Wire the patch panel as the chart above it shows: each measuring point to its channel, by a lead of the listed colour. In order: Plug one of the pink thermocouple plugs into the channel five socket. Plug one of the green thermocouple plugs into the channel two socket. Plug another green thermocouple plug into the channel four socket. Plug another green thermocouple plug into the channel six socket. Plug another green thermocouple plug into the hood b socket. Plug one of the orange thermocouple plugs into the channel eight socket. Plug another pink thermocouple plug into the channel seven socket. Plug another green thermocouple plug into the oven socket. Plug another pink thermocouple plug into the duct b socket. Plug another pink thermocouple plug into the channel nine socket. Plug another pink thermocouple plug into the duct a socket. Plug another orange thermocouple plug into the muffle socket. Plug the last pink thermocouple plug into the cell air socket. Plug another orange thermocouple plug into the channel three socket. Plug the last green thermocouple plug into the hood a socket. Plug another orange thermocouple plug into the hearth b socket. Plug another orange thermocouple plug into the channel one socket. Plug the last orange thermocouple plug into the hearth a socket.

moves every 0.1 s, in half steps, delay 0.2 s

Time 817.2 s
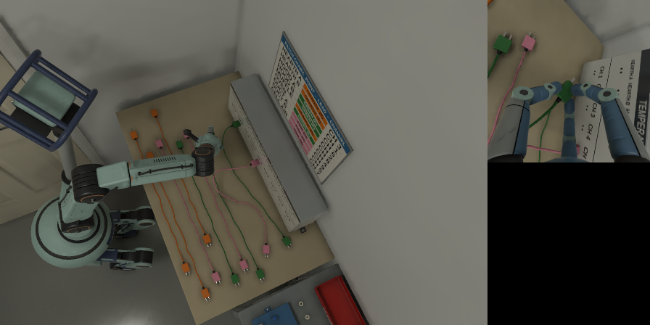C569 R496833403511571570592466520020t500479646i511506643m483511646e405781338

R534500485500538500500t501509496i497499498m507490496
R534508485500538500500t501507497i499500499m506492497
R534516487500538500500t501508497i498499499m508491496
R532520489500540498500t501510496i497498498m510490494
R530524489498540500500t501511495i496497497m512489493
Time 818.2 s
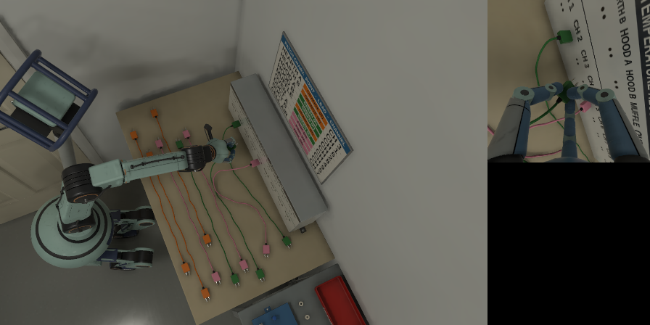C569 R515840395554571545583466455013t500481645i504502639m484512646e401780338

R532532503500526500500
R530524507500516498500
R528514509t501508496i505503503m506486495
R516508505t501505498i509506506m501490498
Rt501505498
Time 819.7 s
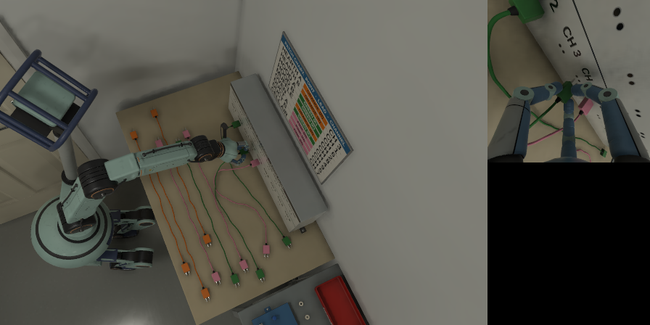C569 R528849396564571529569463438020t500480646i511507643m481511647e410784343

R508500504
R508500504
R506502502
hold
hold
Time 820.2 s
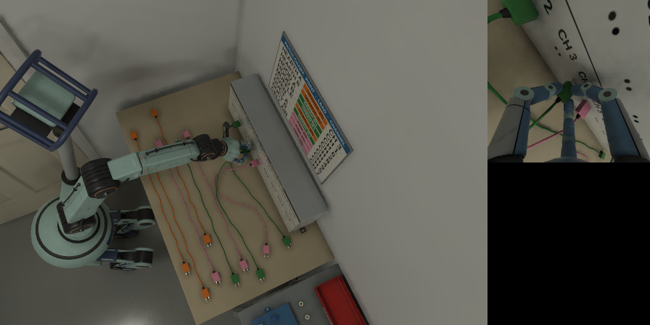C569 R530849397564572529569463438020t500480646i511507643m481511647e412785344

R506500504502500500500t501507497i498499499m508492496
R510502506504502500500t501512494i493496495m514489492
R516506507t501514493i490494493m517488490
R518506509502502498500t501516492i489493493m520485488
R520506509502502498500t501518491i490494494m523483486
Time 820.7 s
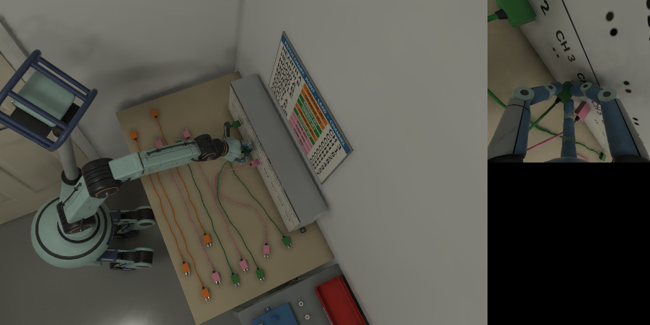C569 R531849397564571529569464437018t500480645i509505642m482511646e413786344

R520506509t501520489i491495494m525481483
R516506507t501523487i492495494m528479480
Rt500525486i490494491m533479475
hold
Ri491495492
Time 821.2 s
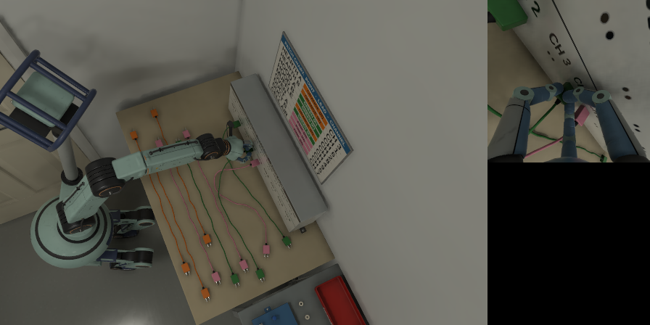C569 R533849398564571529568465436012t500482644i498498634m483511645e415787345

Rt500519490i494497496m526484483
R508504504t500507498i498499500m509494496
R502502500t500499500i502501501m499500500
R500502498t500497500i504502501m497501500
R494500496t500495500i505503502m496502500
R486498492t500493501i516509508m494501501
R478494491t500492501i519511510
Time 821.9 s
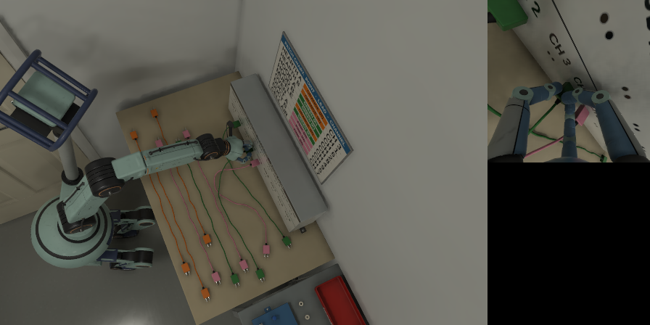C569 R533849398565571529568464436014t500479645i498499634m482513646e415787345

R468476489500496500500t500497501i518511509
R458456489500488500500i512507506m499500500
R454442490500476502500i507504503
R454438494500468502500
R452438500500462500500i503502500
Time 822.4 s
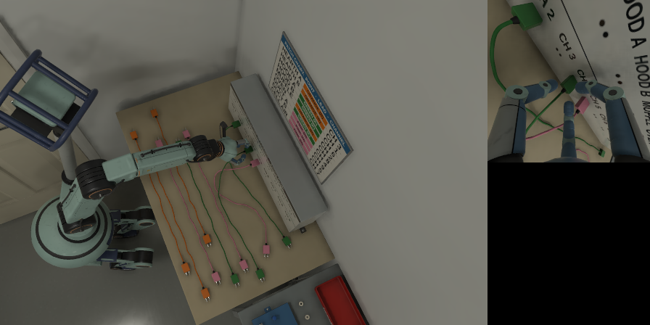C569 R526844396564570532570464438036t500472646i519511645m476514647e407783341

R452444502500460500500i502501500
R452450502500460502500
R450458502500460502500
R448466504500460500500
R444470506500460500500
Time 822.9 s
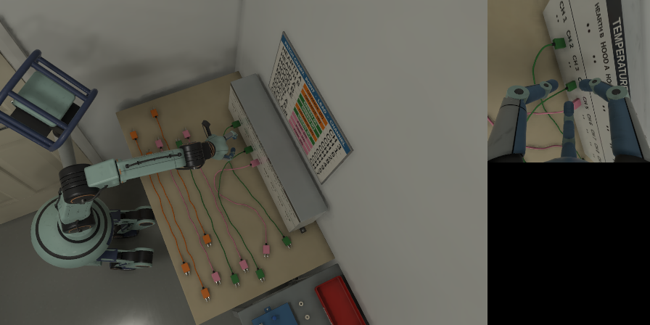C569 R512829395550571550586464465039t500473646i524513646m476514647e399779337

R442482506500462502500
R442490504500460502500
R442500504500460502500
R442510506500462502500
R444520506500460502500
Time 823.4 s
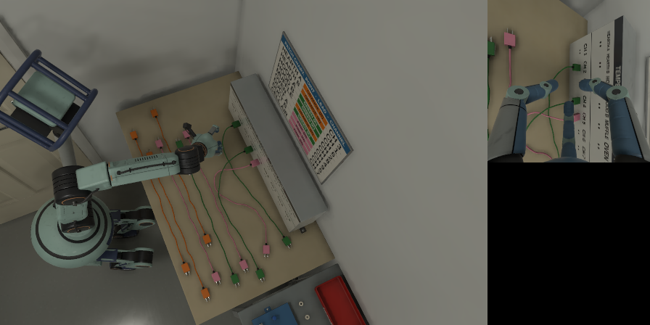C569 R497822397529570565593464497039t500473646i524513646m476514647e394777335

R448528506500460502500
R450536506500462502500
R452542506498462500500
R458548505498462500500
R460556505500460502500
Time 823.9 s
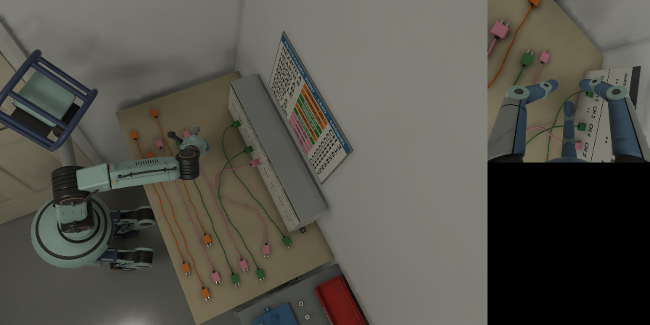C569 R481828399504571571588464530039t500473646i524513646m476514647e394777335

R462562505500460502500
R466566505500464500500
R472568503500470500500
R476568503498476500500
R484556503498486500500
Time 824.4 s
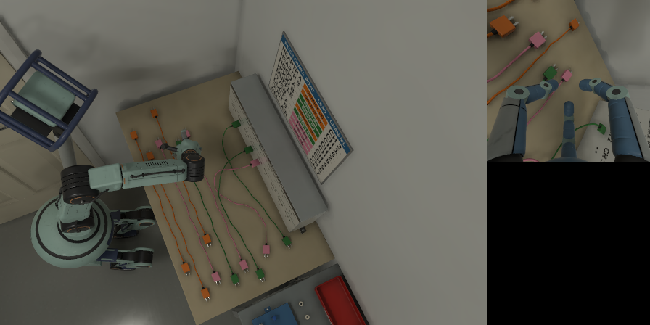C569 R470843400480571568572464559039t500473646i524513646m476514647e400779337

R490542500
R496524498
hold
hold
hold
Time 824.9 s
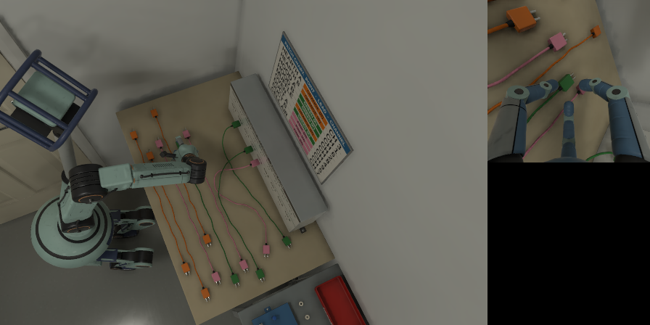C569 R465856401472571564565465567039t500473646i524513646m476514647e405781338

R496504514
R491512528
R489520528
R493524520
R494524512
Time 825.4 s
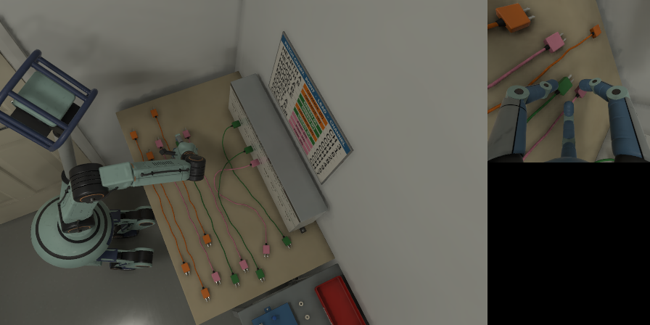C569 R464858404472571564565465567039t500473646i524513646m476514647e405781338

R498522508
R498516504
R500512500
Rt500498501
Rt500502501i496498500m504496500
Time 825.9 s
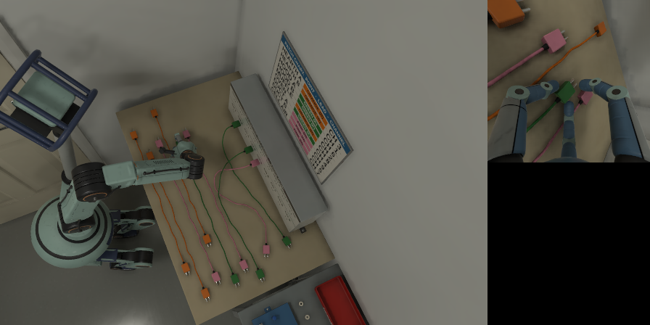C569 R463863407472571564565465567037t500475645i524513646m477514646e407782340

R502508502500500500500t500508501i490495500m509493500
Rt500509501m509493500
R500500502t500501501i490494500m501498500
R500492502t500500499i498499498m504494497
R500482500t500506496i493496494m512489492
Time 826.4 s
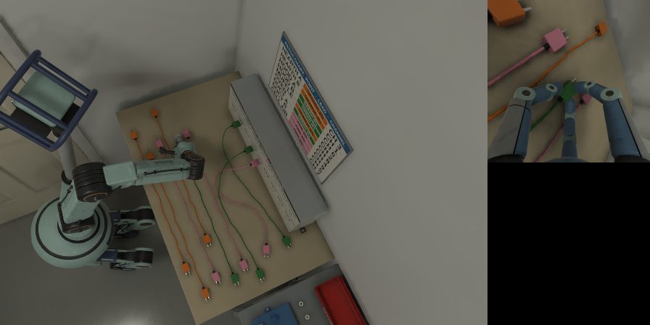C569 R463864407471571564565465567023t500482646i516509646m482514648e407782340

R500474498t500510495i493496494m514490492
R502472496t500506498i499499499m506494497
R502472496t500506498m503493498
R502474496m502491498
R502478498t500506497
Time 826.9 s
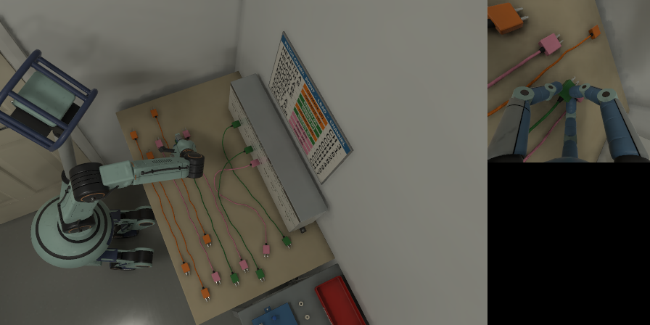C569 R463858406472571564565465567017t500480646i509505642m485513646e405781339

R502488498
hold
hold
hold
R510472494500504500500
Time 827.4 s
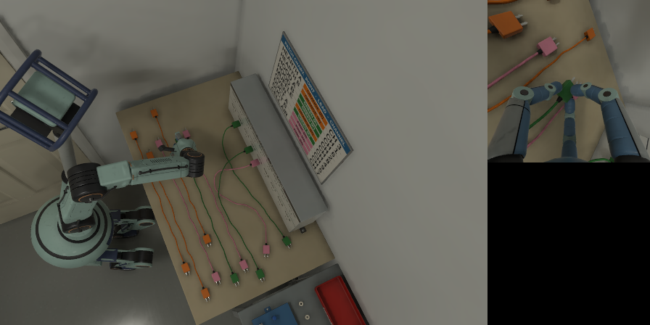C569 R464854406472571564565465567019t500480646i511506643m483512646e404781338

R522446485500510500500
R533436477500522502500
R543440471500534502500
R551448466500538502500
R553454466500540500500m504491497
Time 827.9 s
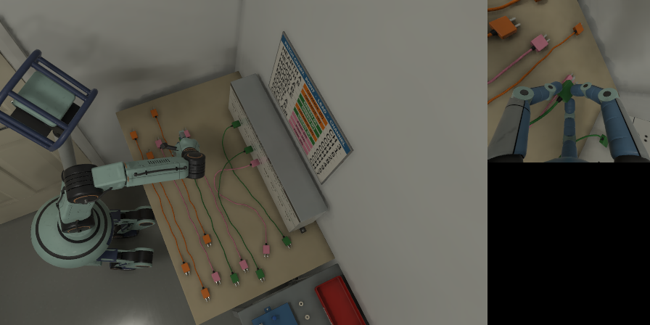C569 R469844402479571567573466559019t500480646i511506643m483512646e402780337

R553466466500540502500t500507497i499500499m505491496
R553474466500540502500t500506498i500501500m504491497
R553480466500538500500
R553484466500538500500t500507497i500499500m505491496
R553488466500540500500i500499500
